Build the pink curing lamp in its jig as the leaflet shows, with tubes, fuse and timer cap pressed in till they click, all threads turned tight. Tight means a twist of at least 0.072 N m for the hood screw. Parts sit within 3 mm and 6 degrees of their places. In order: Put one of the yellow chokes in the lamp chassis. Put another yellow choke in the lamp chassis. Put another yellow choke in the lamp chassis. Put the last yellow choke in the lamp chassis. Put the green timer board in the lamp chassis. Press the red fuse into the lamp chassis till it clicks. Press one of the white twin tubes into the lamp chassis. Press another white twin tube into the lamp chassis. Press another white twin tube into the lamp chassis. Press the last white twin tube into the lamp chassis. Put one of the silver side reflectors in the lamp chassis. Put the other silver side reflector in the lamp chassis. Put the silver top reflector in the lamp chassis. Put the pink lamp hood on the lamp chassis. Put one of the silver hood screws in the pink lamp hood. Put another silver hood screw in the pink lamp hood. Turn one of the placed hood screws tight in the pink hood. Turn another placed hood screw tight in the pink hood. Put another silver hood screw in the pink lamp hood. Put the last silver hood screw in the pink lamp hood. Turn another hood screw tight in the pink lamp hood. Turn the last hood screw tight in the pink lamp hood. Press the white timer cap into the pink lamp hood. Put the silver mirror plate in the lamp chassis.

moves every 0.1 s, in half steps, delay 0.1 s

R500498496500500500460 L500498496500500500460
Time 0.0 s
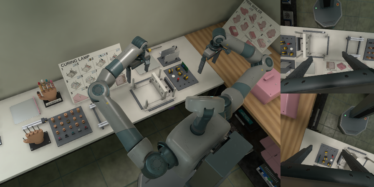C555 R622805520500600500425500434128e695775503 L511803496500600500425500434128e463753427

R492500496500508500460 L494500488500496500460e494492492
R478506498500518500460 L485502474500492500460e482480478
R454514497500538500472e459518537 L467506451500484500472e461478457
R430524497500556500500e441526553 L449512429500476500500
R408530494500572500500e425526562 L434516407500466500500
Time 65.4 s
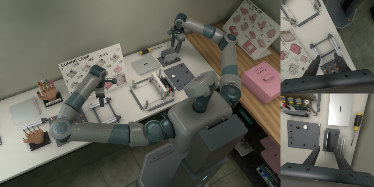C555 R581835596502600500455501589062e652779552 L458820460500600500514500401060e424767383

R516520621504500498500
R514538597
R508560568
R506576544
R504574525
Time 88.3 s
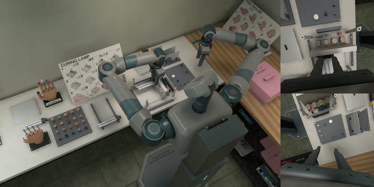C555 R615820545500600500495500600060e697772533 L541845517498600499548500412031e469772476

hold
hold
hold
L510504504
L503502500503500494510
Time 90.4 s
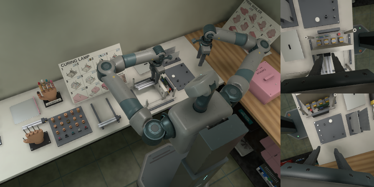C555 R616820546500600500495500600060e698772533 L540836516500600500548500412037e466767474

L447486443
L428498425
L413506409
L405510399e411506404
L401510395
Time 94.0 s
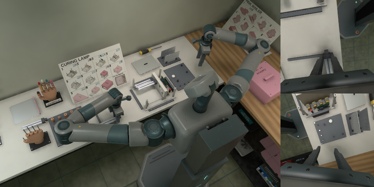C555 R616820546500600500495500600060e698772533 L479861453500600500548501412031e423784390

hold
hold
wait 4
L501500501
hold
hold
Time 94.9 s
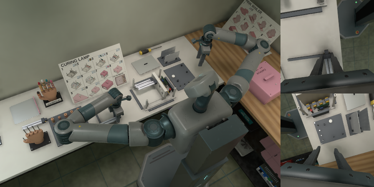C555 R616820546500600500495500600060e698772533 L479861454500600500548500412031e423784390

L501498499
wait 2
L500480497
L501462499
L506452508
L516456521
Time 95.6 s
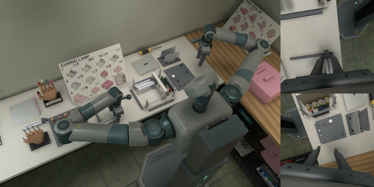C555 R616820546500600500495500600060e698772533 L479856454500600500548500412031e423782390

L533466544e501478572
L549474567
L570480589
L589484601
L605484602e546494671
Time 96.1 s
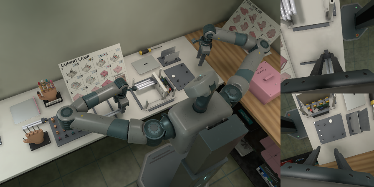C555 R616820546500600500495500600060e698772533 L490851469500600499548500412031e426779414

Re500496500 L616484596e559488669
L625484586e573484663
L630484574e581490654
L635482563e592492645
L638482551e597494633
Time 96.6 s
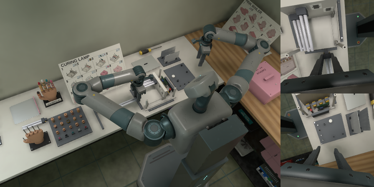C555 R616820546500600500495500600060e698772533 L517848488499600500548500412031e442776449

L630490536e595496615
L614490527
L594500516
L577512511
L557524509
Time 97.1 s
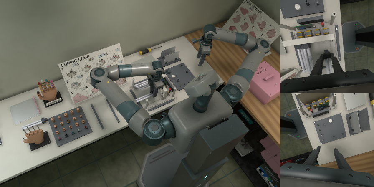C555 R616820546500600500495500600060e698772533 L542848494499600500548500412031e460775470

L539526508
L521520506
hold
hold
hold
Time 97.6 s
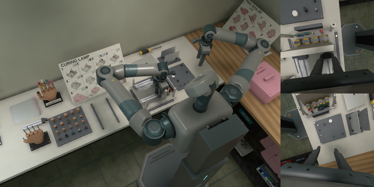C555 R616820546500600500495500600060e698772533 L546851495500600500548500412031e465779474

hold
hold
L498498496
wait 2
L500498497
L506498500
L510498501
L511498502
L511498502
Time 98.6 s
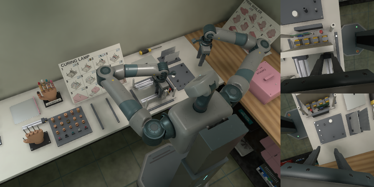C555 R616820546500600500495500600060e698772533 L547851496500600500548500412031e466779475

L511498502
L511498502
L510498504
L510498504
L509498502
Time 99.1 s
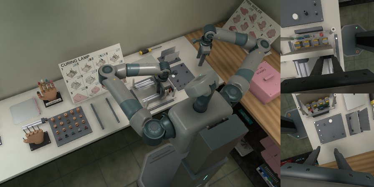C555 R616820546500600500495500600060e698772533 L550851497500600500548500412031e468779476

L507498501
L504498501
hold
hold
hold
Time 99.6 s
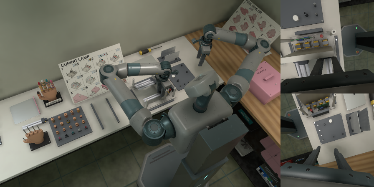C555 R616820546500600500495500600060e698772533 L551851497500600500548500412031e469779477

L506498503
L512500505
L517500508
L520500511
hold
L519502509
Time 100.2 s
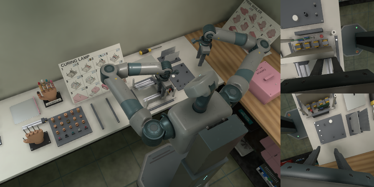C555 R616820546500600500495500600060e698772533 L551851497498600499548500412031e471778478

hold
hold
L509500503
L499500499504500496510
L497498497503500497506
hold
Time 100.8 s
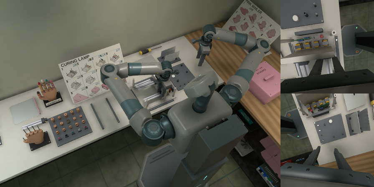C555 R616820546500600500495500600060e698772533 L551851498499600500548500412038e470779477

hold
hold
L500498497
hold
hold
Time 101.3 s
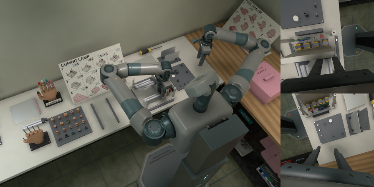C555 R616820546500600500495500600060e698772533 L551851498499600500548500412037e470779477

hold
L500480497
L497462497
L488450495
L474450493
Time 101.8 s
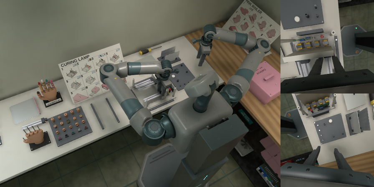C555 R616820546500600500495500600060e698772533 L551846498499600500548500412037e469776477

L449452488
L424456485500500497525
L413464482e427478435
L410474479
L407484480500502500500
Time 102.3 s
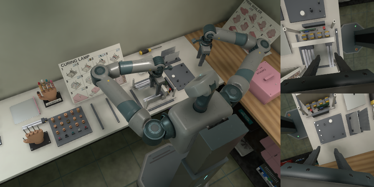C555 R616820546500600500495500600060e698772533 L534838494501600500548500412062e456770466

L397492479
L382496475
L366500471
L357500466e416510373
Re496506504 L354500463500500500500e424506364
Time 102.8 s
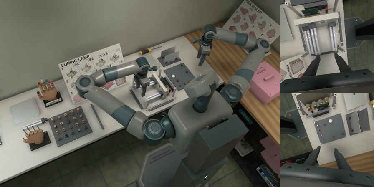C555 R616820546500600500495500600060e698772533 L510837490501600500547500412062e438772444

L354500463
L354502463
L354500463501502501500
L354500463
L354500460
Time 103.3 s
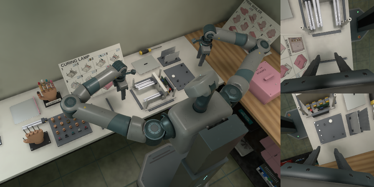C555 R616820546500600500495500600060e698773533 L479837482501600501546500411062e426774414

L354500460500500500500e482502390
L357500460
L357498460
L358498459
L357500458501502501500
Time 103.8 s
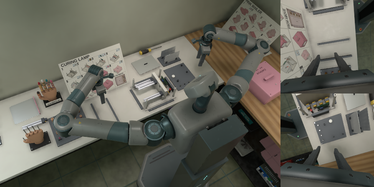C555 R616820546500600500495500600060e698773533 L444838473502600501546500411062e423776391

L358500456
L357500455e502500445
L358500453
L358500453
L361500453
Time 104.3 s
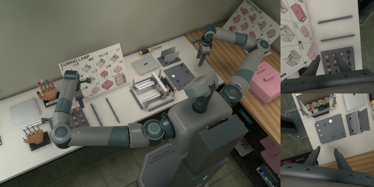C555 R616820546500600500495500600060e698772533 L413838463503600501545500411062e424776379

L361500453
L362500452
L368500454500502500500
L385506459
L401514466
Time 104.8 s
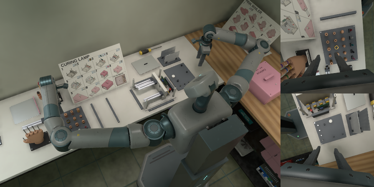C555 R616820546500600500495500600060e698773533 L385839453504600502544500410062e424777378

L405528467e501502525
L404538466
L405546464
L414550469
L434546477
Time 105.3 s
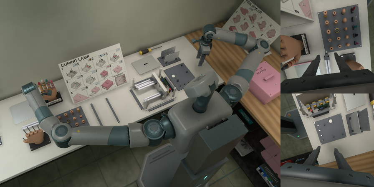C555 R616820546500600500495500600060e698772533 L364848446504600502544500410062e423779384

L456536486
L479520494
hold
hold
hold
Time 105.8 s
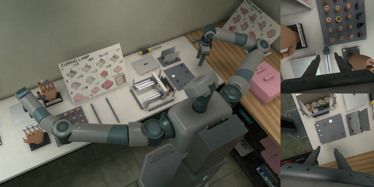C555 R616820546500600500495500600060e698772533 L360852445503600502544500410062e423781389

hold
hold
L506496500
hold
L506496500
hold
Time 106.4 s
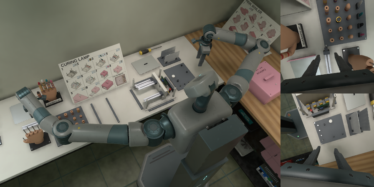C555 R616820546500600500495500600060e698772533 L360852445503600501544500410062e423781388

hold
hold
L503514503500502500486
L504530504
L504542504
L503542503
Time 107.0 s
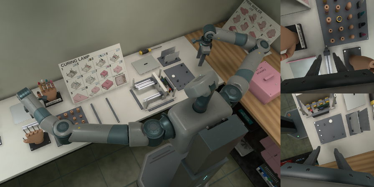C555 R616820546500600500495500600060e698772533 L361858446503600501543500410048e423783389

L503538500
L503532500
L501520499
hold
hold
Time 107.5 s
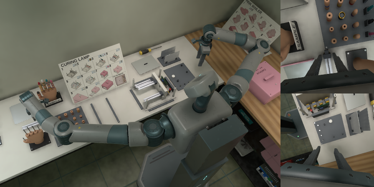C555 R616820546500600500495500600060e698772533 L361863446503600501544500410048e423786390

hold
L503496500501500501460
L503496500501500501460
L503498500500500500469
hold
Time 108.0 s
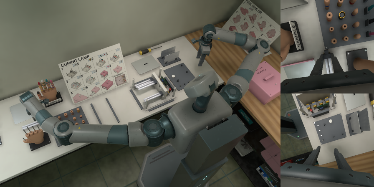C555 R616820546500600500495500600060e698772533 L361863446503600502544500410031e423786389

hold
hold
L501478499
L501458499
L503432497
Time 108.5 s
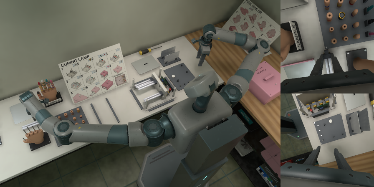C555 R616820546500600500495500600060e698772533 L361861446503600502543500410031e423785390

L508420500
L523422505
L543432512
L573440521
L600442530500498500500
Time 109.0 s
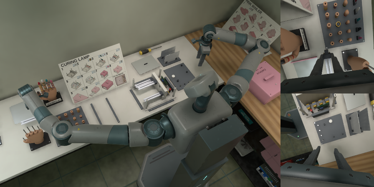C555 R616820546500600500495500600060e698772533 L367846448503600501544500410031e423779384

L623446535e504480457
L637454540
L646468542
L649482545
L650492546499500499500
